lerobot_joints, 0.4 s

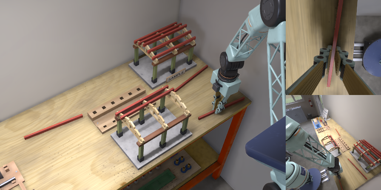R joints 27 36 123 0 21 -109, 593 -280 9, 0 0 -100, -99 13 0, 8. Torso joints 118. Base. Camera -61 730 1379, 52 -41 -75, -60 -80 3
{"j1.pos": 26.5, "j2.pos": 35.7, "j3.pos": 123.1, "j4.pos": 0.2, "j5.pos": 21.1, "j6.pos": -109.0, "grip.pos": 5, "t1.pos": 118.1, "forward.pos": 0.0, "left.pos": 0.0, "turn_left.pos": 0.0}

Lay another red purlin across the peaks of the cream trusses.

{"j1.pos": 26.5, "j2.pos": 31.6, "j3.pos": 122.1, "j4.pos": 0.1, "j5.pos": 26.1, "j6.pos": -109.0, "grip.pos": 0, "t1.pos": 118.2, "forward.pos": 0.1, "left.pos": 0.0, "turn_left.pos": 0.0}
